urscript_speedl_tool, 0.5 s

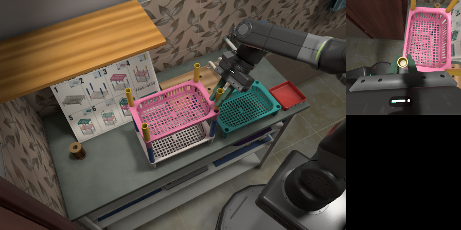R 121 689 510, -50 78 -38, -60 0 80, 19. Camera 1000, -2 83 55, 100 2 0

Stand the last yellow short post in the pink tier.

speedl(in_tool([-0.028, -0.001, 0.039, 0.00, 0.00, 0.00]), a=5)
rq_move(252)
